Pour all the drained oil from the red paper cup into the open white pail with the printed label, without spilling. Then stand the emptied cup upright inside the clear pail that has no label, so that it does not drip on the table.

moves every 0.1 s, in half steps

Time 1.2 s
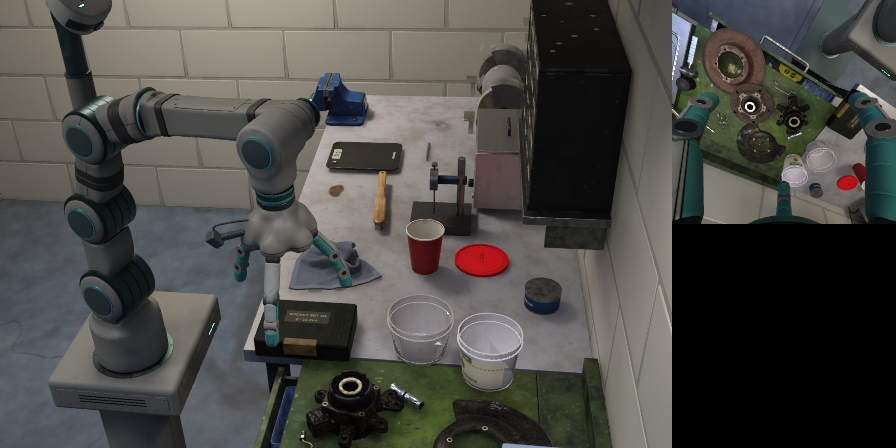C533 R467715521500600500515500599184t500394679i591553679m409553679e383666584

Rt500501500i499500500m501500500
R501500502t500512500i490494500m510494500
R502500504500498500500
R504502509500492500500t500511499i491495499m509495499
R510506520500486500500t500507499i491495499m509495499
R516510534500480500500t500506500i491495500m509495500
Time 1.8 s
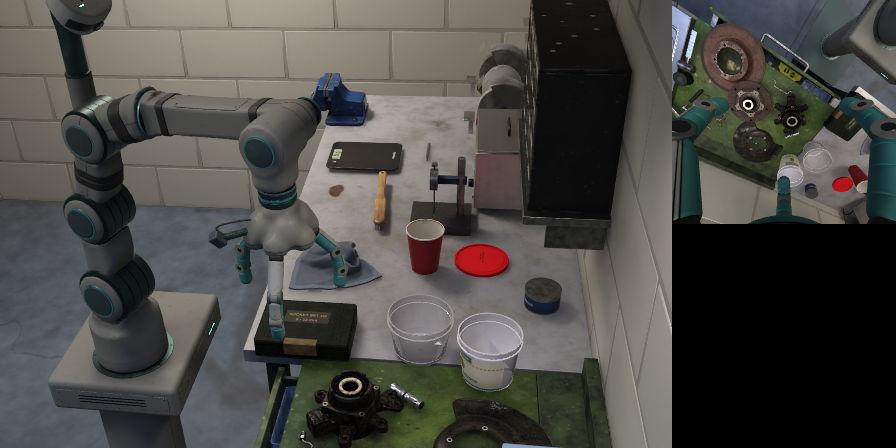C533 R468715523500600500509500600163t500409679i579546679m421546679e383666584

R524512548500474500500t500506500i490494500m510494500
R531516565500470500500t500506500i489494500m511494500
R538522577500470500500t500507500i490494500m510494500
R541526585502470499500t500507500i490494500m510494500
R543528588502468499500t500508500i496497500m504497500
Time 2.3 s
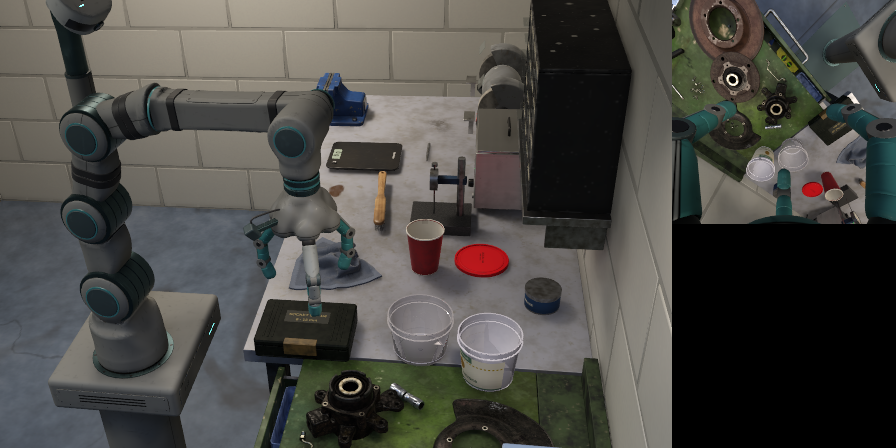C533 R477721541500600499482500598132t500419679i564537679m436537679e381666587

R543528590502468499500t500508500i496498500m504498500
R544530592502468499500t500509500i498499500m502499500
R546530591502468499500t500501500i494497500m506497500
R546530591502468499500t500512499i479488497m521488497
R546530591501468497500t500502500i501500500m499500500
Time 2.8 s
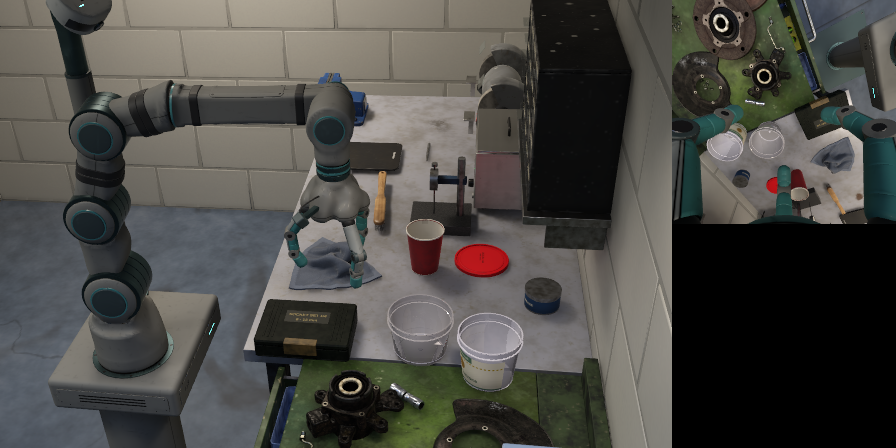C533 R488728564499600499456500590118t500427679i558534679m442534679e385667588

R543532590502468499500t500502500i502501500m498501500
R543534590502468499500t500498500i511506501m489506501
R544534592502468499500i505503500
R546534591502468499500m497502500
R545534589502470499500
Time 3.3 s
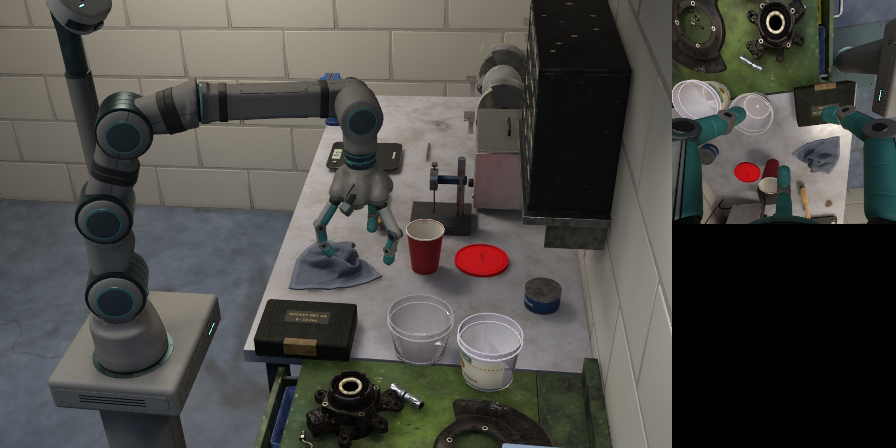C533 R500737589499600499431500572116t500432678i559534679m441534679e394669592

R545536589502470499500
R546536591501468497500
R546538591502468499500
R543538590502468499500
R545540589502468499500
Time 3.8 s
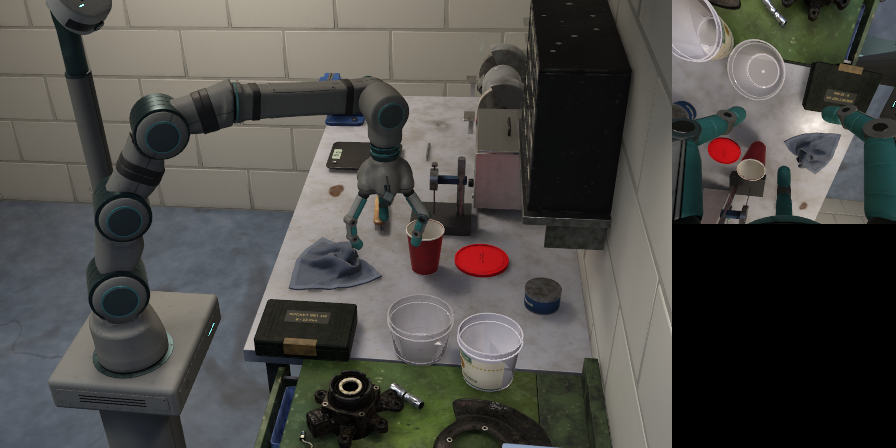C533 R512747614499600499412500548117t500432678i559534679m441534679e408674600

R546538591503468497500
R546540591504468498500
R545540589502468499500
R545544589502470499500
R543542590502470499500
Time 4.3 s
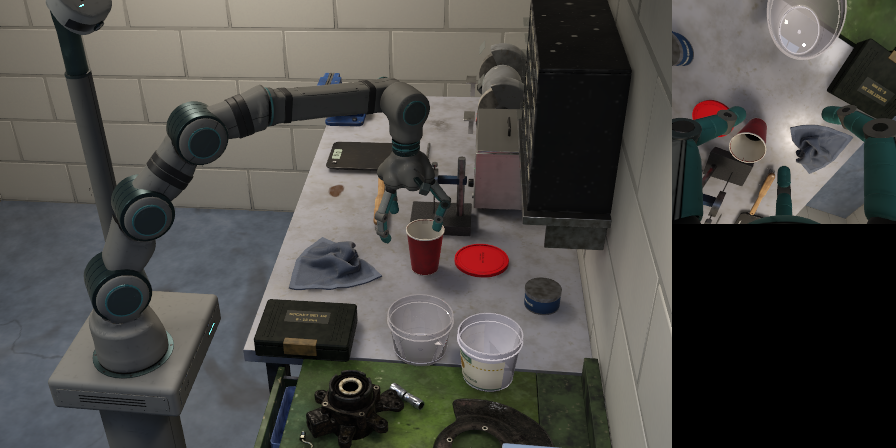C533 R525759642499600500401499517117t500432678i559534679m441534679e423685612

R543542588502468499500
R544542586501468497500
R541538578501468497500
R534534566502470499500
R528524551502474499500
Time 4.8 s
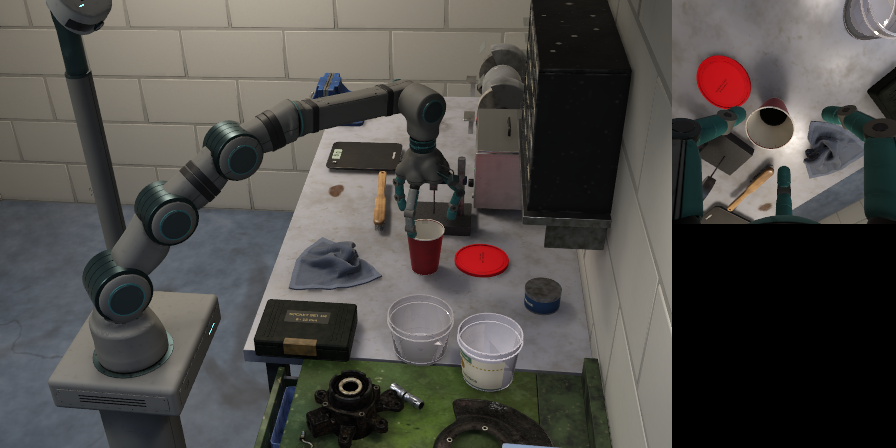C533 R536770664500600499401499487117t500432678i559534679m441534679e436703626

R519518535502480499500
R511510521502486499500
R506506510502492499500
hold
hold
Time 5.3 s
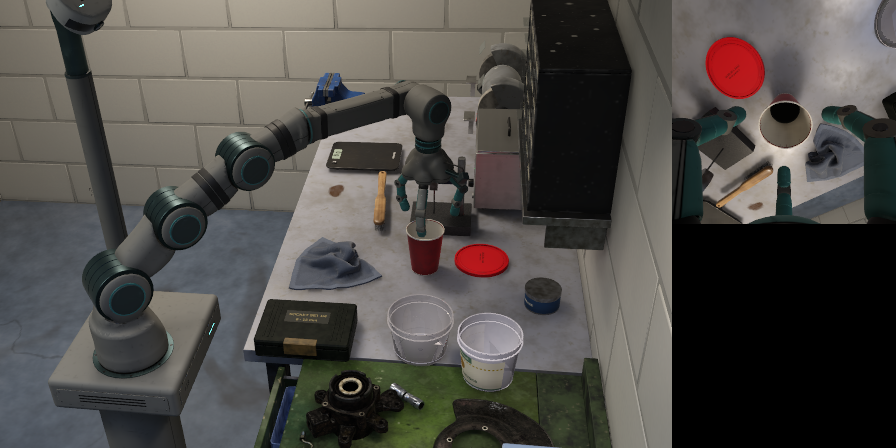C533 R538773670500600500403500475117t500432678i559534679m441534679e440710630

R500500500
hold
Rt500502500i499499500m501499500
R498502501t500506500i495497500m505497500
R497510499
R496520500t500505500
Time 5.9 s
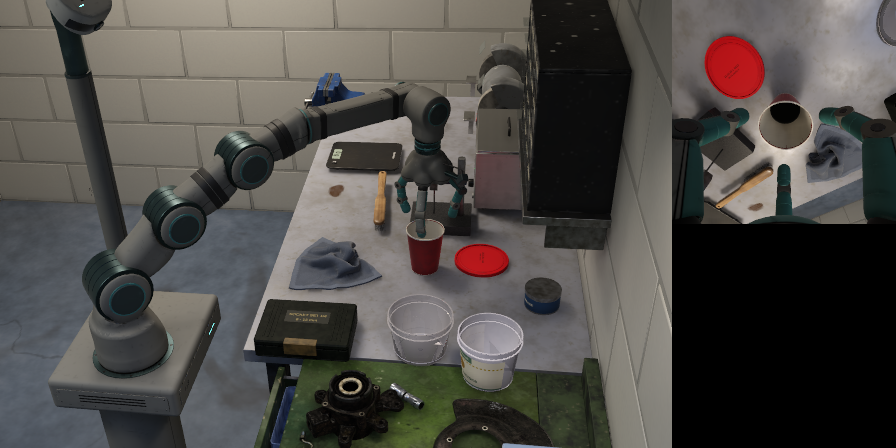C533 R538774670500600500403500475108t500437678i555532679m445532679e439709629

R494528500t500501500
R494534502t500508500i490495499m510494499
R496536500t500501500i499500500m501500500
R497532499t500509499i490494499m510494499
R500522500t500498501i503501501m497502501
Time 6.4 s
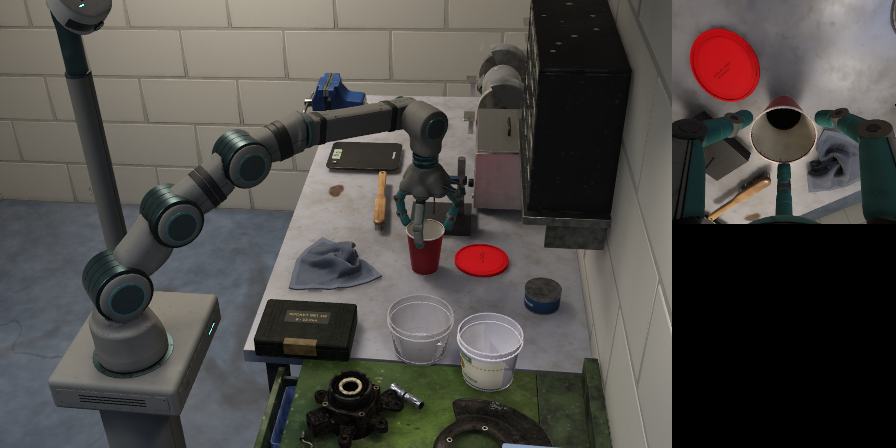C533 R537783670500600500403500475093t500443678i548528678m452528678e438708629

R500512500
Rt500496501
R500500500m498501500
hold
R500500500500498500500t500502500i499500500m501499500
R500500500t500506500i495498500m504497500
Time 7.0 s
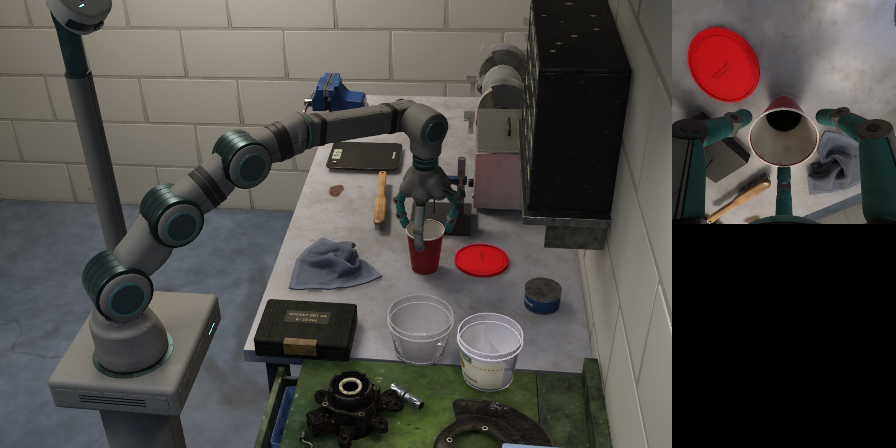C533 R537784670500600500403500475100t500440679i552530679m448530679e438708629

hold
Rt500506500i495497500m505498500
Rt500506500i495497500m505498500
Rt500506500i495497500m505498500
Rt500502500i495497500m505497500
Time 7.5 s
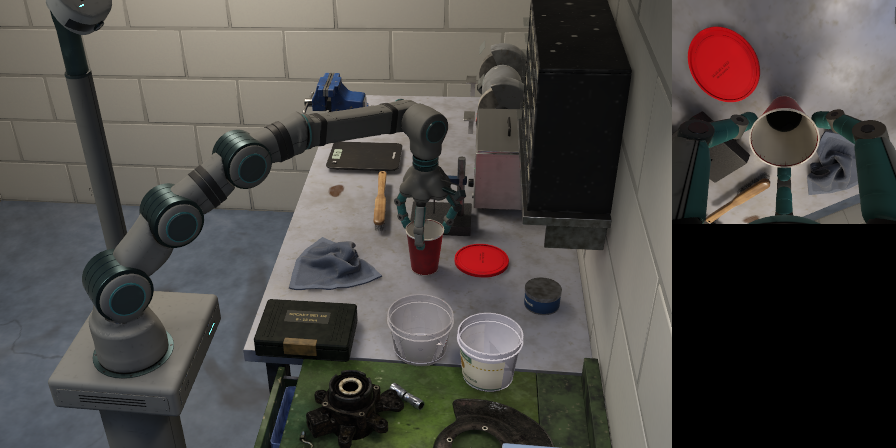C533 R537784670500600500403500474085t500449679i546527679m454527679e438708629

Ri500499500m505497500
Rt500504499i497498499m503498499
Rt500508498i493496498m506496498
Rt500511497i488494497m509495497
hold
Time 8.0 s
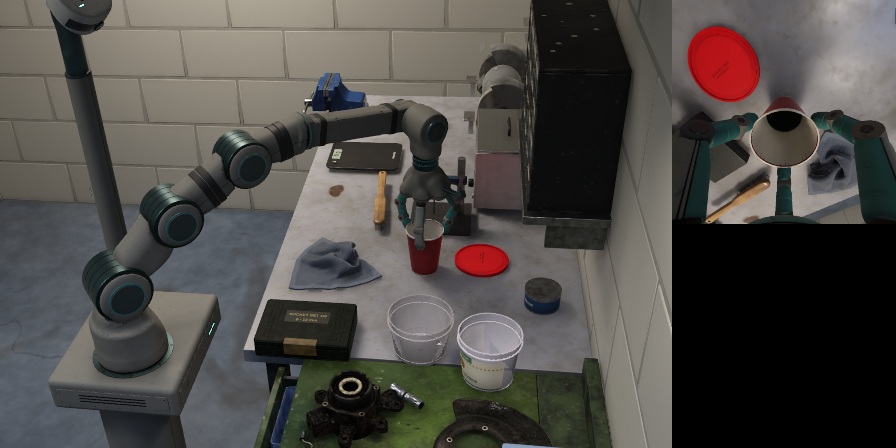C533 R537785670500600500403500474081t500451679i544526679m456525679e438708629

Rt500509498i490493497
Rt500508498
hold
hold
hold
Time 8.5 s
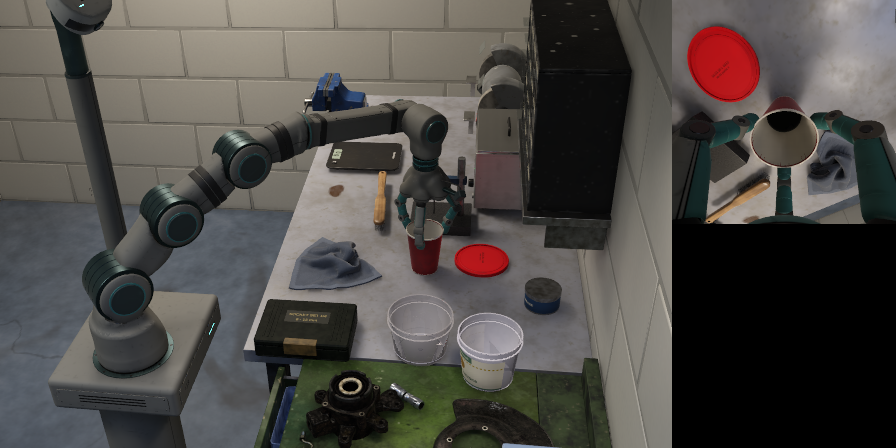C533 R537785670500600500403500474080t500451679i544526679m457525679e438708629

hold
R500496500
hold
hold
R500498500
